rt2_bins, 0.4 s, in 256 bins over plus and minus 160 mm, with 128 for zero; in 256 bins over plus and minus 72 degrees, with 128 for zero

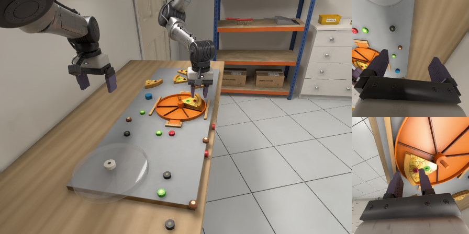R 90 -5 75, 8 -1 -100, 95 29 8, 39. L 375 230 198, 0 0 -100, 100 -3 0, 94. Base. Camera -70 800 495, 26 -80 -54, -96 -27 -6

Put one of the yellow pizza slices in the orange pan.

0 133 122 109 135 127 133 150 128 128 128 128 128 128 0 128 128 128
